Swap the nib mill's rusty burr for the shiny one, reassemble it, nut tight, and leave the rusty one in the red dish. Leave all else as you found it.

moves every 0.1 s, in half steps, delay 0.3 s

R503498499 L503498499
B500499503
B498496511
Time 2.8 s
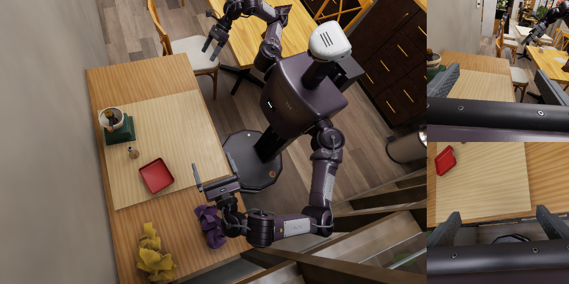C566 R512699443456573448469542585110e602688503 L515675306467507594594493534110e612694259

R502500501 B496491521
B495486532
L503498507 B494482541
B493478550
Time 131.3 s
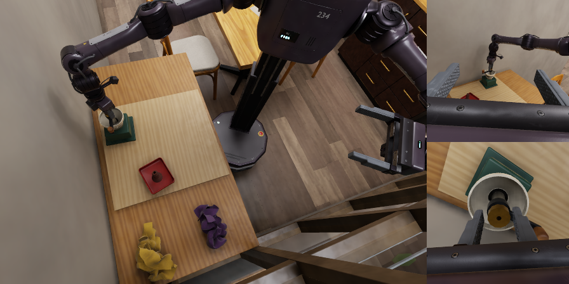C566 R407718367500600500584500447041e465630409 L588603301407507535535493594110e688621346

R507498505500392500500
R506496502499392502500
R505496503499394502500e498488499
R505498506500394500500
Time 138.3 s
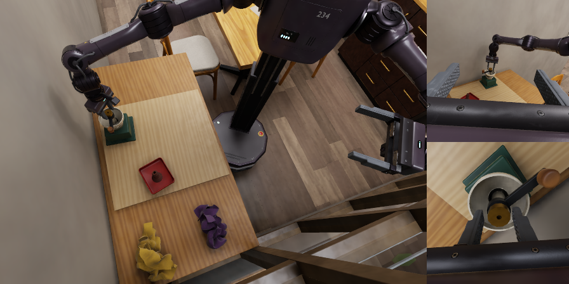C566 R407719367500600500478500402041e466632410 L588603301407507535535493594110e688621346

R507496505499392502500
R507498505500392500500
R505496503500392500500
R506496502500392500500
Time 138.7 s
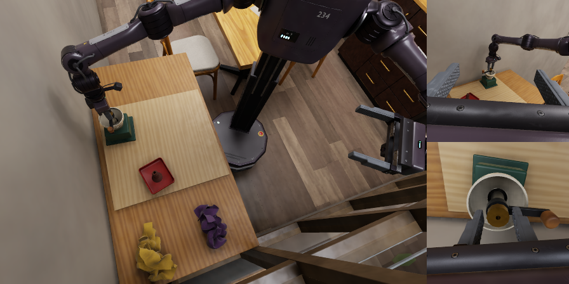C566 R407718367500600500556500417041e466631409 L588603301407507535535493594110e688621346

R506496502501394503500
R506496502499392502500
R505498506500392500500
R507496505500394500500
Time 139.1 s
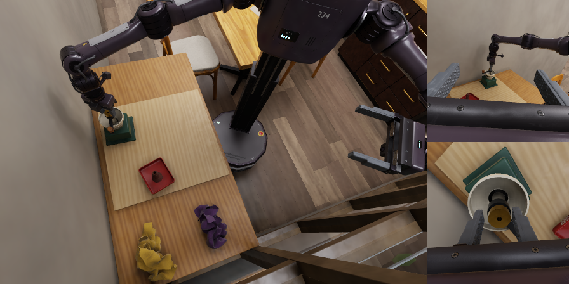C566 R407718367501600500599499485041e466629407 L588603301407507535535493594110e688621346

R507496505499392502500
R505496503499392502500
R505498503500394500500e504490488
R506498502500392500500
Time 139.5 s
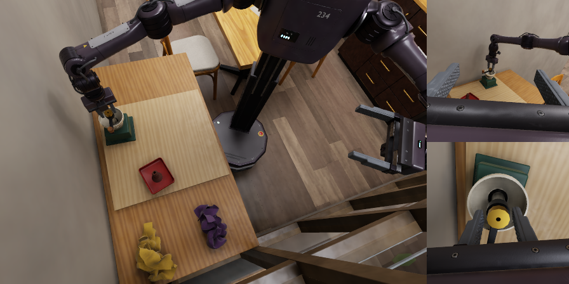C566 R407718367500600500578500562041e466629407 L588603301407507535535493594110e688621346

R505496503499392502500
R505496503499394502500
R504496505500394500500
R505496503500392500500
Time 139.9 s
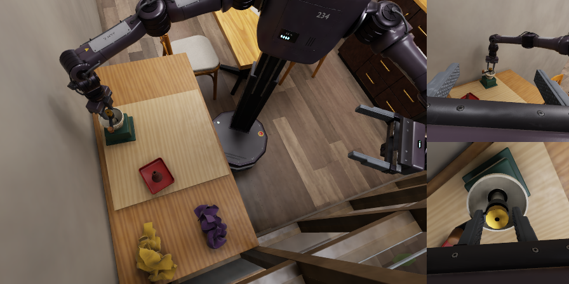C566 R407718367500600500507500600041e465627408 L588603301407507535535493594110e688622346

R506498502499392502500
R505498503499392502500
R505496503500392500500
R505496503500392500500
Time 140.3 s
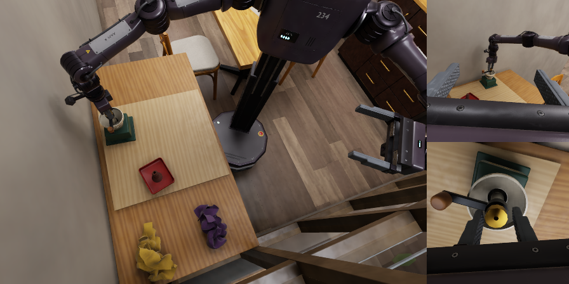C566 R407718367501600500432501573041e464625409 L588603301407507535535493594110e688622345

R506498502499392502500
R503498502499394502500
R505496503500402500500
R506496502500438500500
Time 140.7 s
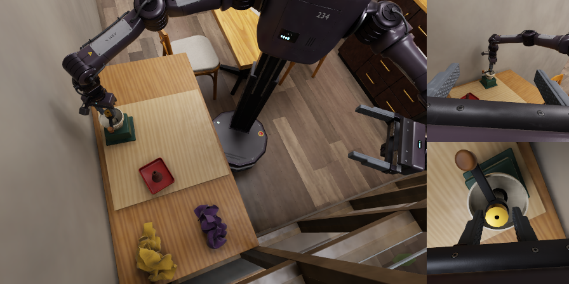C566 R408718367500600500400500500041e463623410 L588603301407507535535493594110e688622345

hold
hold
R503498502500500500460
hold
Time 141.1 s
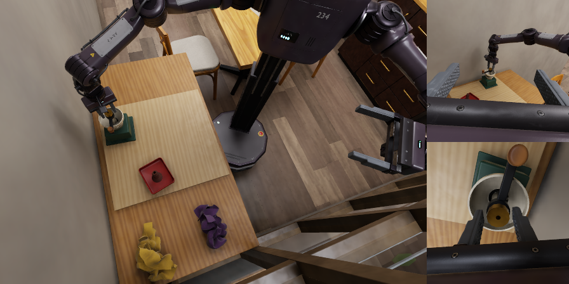C566 R408718367500600500422500437041e463621410 L588603301407507535535493594110e688622345

hold
R505496503
hold
hold
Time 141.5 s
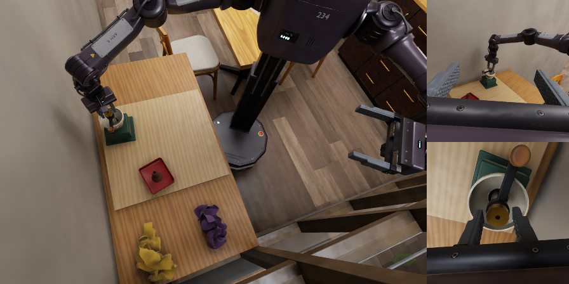C566 R407718367500600500423500436037e463621410 L588603301407507535535493594110e688622345

hold
hold
R505496503500546500500
R505496503500592500500
R505496503500606500500
